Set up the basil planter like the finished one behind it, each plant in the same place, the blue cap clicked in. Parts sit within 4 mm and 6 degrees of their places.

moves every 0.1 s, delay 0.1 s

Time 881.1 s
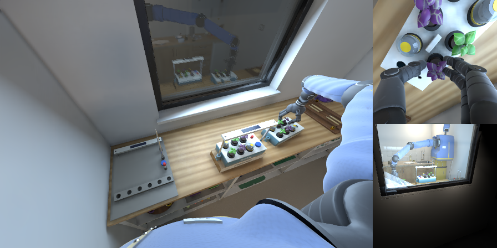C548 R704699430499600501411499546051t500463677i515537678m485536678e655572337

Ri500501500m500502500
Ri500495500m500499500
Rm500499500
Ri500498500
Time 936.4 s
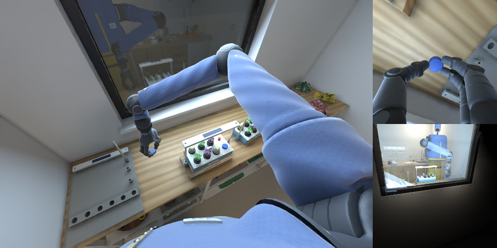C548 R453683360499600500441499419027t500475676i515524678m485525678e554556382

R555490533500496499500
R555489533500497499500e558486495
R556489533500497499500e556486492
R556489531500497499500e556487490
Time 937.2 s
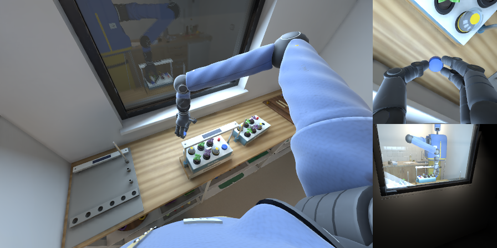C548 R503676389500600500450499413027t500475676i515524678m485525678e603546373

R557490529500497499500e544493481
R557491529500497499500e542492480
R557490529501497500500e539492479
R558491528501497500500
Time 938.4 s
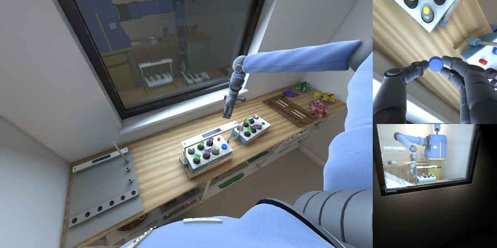C548 R581667423500600499468499405027t500475676i515524678m485525678e647540346

R564501512501493499500e519504483
R564501510501492500500e517504484
R565503508501491500500e515504485
R565505507501491499500
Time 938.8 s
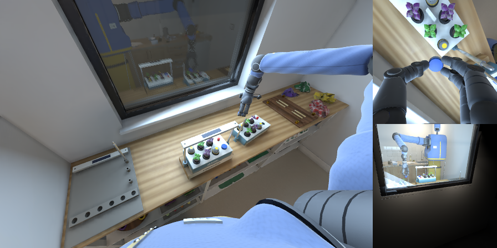C548 R610669428499600499479499402027t500475676i515524678m485525678e655541337

R564507505500491499500e512515489
R564509504500491499500m500485495e511520491
R563516503501491499500e507516494
R560521503501491499500
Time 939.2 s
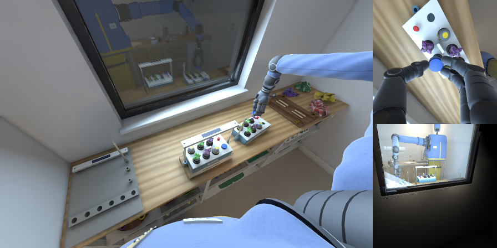C548 R638673431499600499493499400026t500475676i515524678m485525678e661546332

R551526503501492499500
R540530503501494499500
R526531501501496499500e493525509
R514528500501498499500e494528507
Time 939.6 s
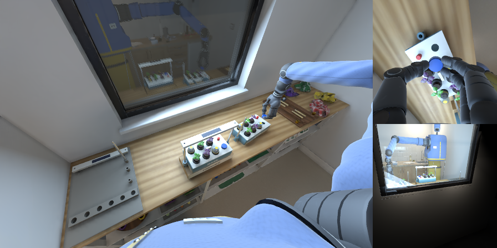C548 R659685432499600499504499400026t500475676i515524678m485524678e660553333

R507522498e495525505
R502515498e495519505
R499506498
hold
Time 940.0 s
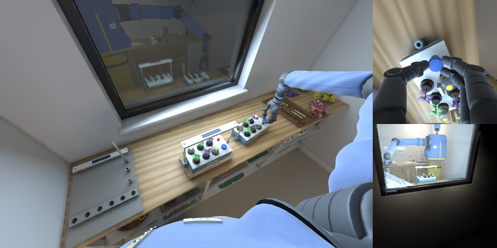C548 R662696432500600499505499400026t500475676i515524678m485525678e659560333

hold
R499498499
hold
hold
hold
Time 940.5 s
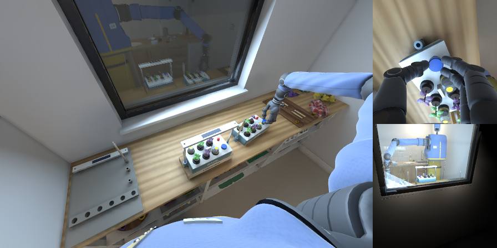C548 R662696432500600500504500400026t500475676i515524678m485525678e659560333

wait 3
R498497498
hold
R498497498
hold
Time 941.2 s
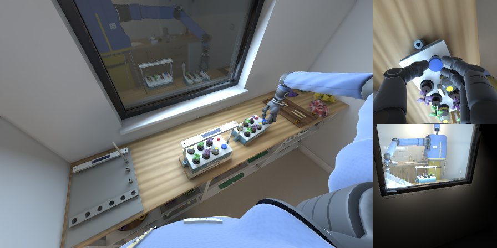C548 R662695432500600500504500400026t500475676i515524678m485525678e660560333

hold
R499501499
R500504499499499499500
R500504499
R499503499500500499500
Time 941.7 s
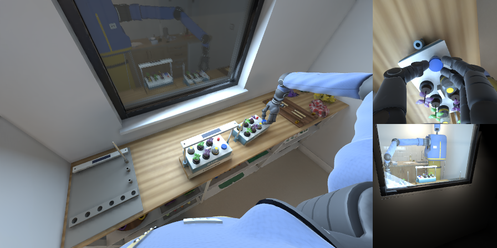C548 R662697433501600499505499400026t500475676i515524678m485525678e658561335

R499503498
R499502498
R499502498
R499502498
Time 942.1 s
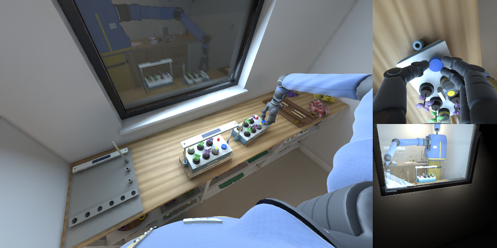C548 R662699433502600499505499400026t500475676i515524678m485525678e658562335

R499503499
R499503499
R499503498
R499505498
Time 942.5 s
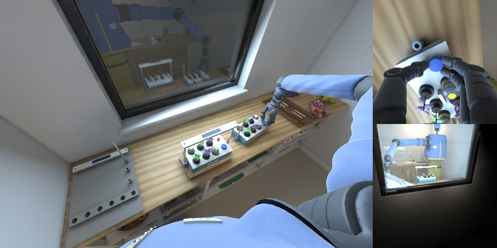C548 R662701433502600499505499400026t500475676i515524678m485524678e658563336

R499508498
R499510498
R499512498
R499513498
